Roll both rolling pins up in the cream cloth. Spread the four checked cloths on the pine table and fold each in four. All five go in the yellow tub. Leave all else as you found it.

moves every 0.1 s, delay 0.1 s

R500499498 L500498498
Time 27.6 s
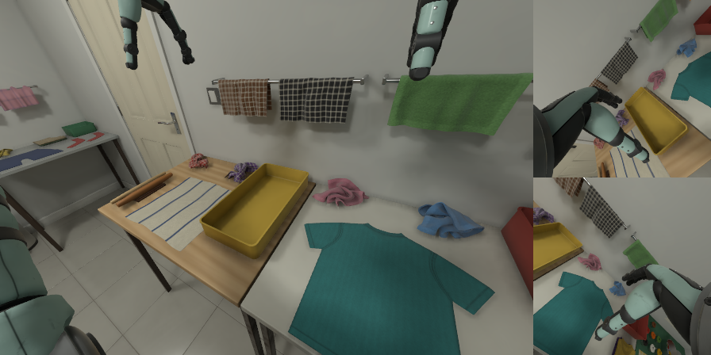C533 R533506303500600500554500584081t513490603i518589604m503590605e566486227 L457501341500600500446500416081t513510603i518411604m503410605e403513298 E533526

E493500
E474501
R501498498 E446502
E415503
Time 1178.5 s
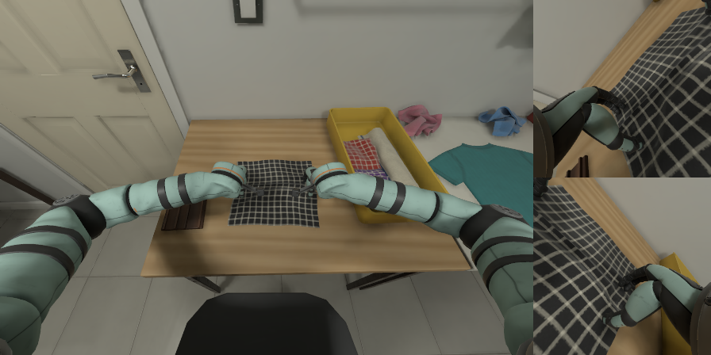C554 R532636337500600501502499600054t513506604i518573606m503573605e600587281 L479636340500600503499503400057t512497604i518427605m503427605e407589289 E500546

Ri500503500 Lm500497500
Rt500497500
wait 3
Lt501500500
hold
Lt501499500
hold
Lt501498501
R500500499 L500500499
R500501499
R499501499 L500501499t501498500
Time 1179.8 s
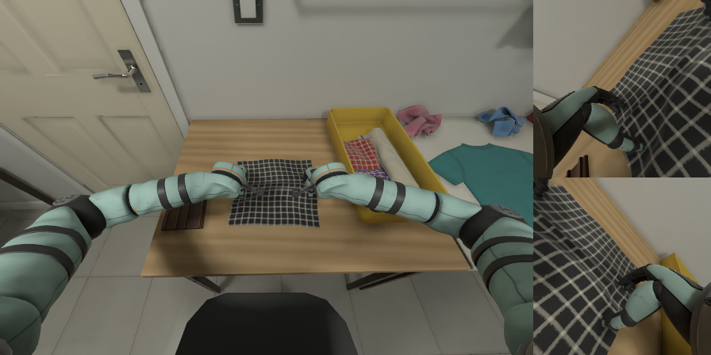C554 R532636337500600501502499600059t513503604i518575606m503575605e600587281 L479636340500600503498503400061t512498605i518425605m503425605e408589289 E500546

R499502499
Rt500498500i500502500m501502500 L500502500t501500500i500498500m500498500
R500502499
Rt500496500i500503499m501504500 Lt501501500i500497500m500497500
R500501499i500502500m500504501 L500501499t501502500
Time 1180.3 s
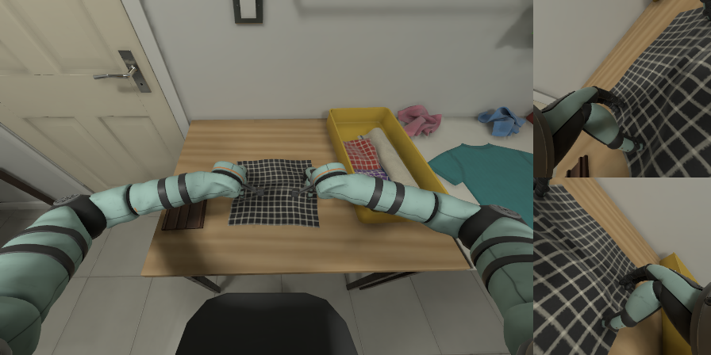C554 R532636338500600501502499600061t512503604i518577606m504576605e600587281 L479636340500600502498502400062t512498605i518423605m503424605e408589290 E500546

Rt501497500
Rt501498500m500503501
Rt501497500i500501500m500504501 Lt501504500i499498500m500498500
Rm500505501
Lt501504500m500498500
hold
R500501500t500498500i500501500m500505500 Lt501504499i500498500m500498500
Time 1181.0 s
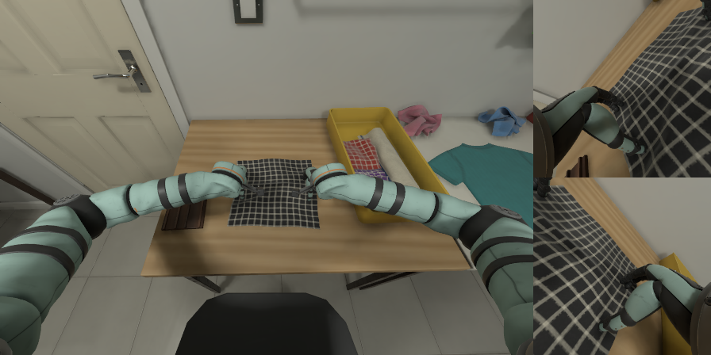C554 R532636337500600501502499600069t513497604i518579605m504579606e600587281 L479636340500600502499502400070t513502605i517420605m503420605e408589290 E500546

hold
Rt500497500i500503500m499507500 Lt501504499i500497500m500497500
L500501499t501503500m500497500
Rm499507500 Lt501502500
Lt501501500m500497500
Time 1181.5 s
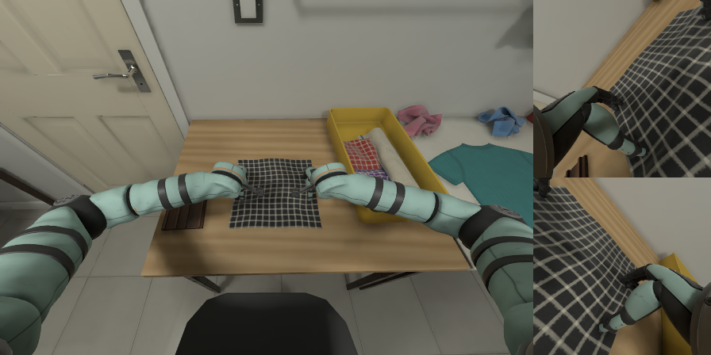C554 R532636338500600501502499600073t513497605i518582605m503582606e600587281 L479636340500600503499503400075t513506604i517416605m503418605e408589290 E500546

Rt500496499i500501500m500506499 Li500499500m500495500
hold
Rt500495499 Lt501500500
Lt500499500
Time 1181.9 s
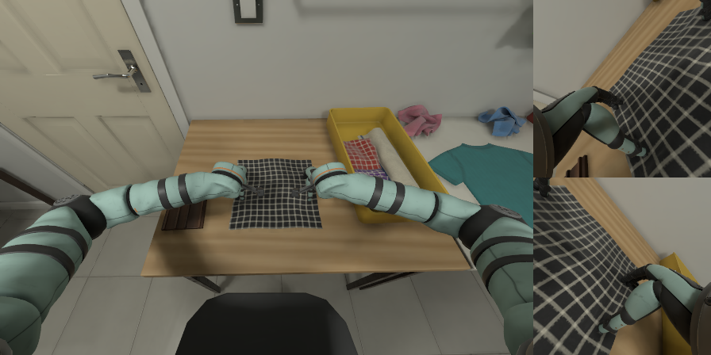C554 R532636338500600501502499600078t513495605i518584605m503587605e600587281 L479636340500600503499503400078t513506604i517415605m503414605e408589289 E500546

R500500498t500497499m501500500 Lt500498501
Rt500499500i499499500m500501500 Lt501497501
Rt500506501i499497501m500497501 Lt501496501m501499499
Rt500511502i499494501m500495501 Lt501496501m500501500
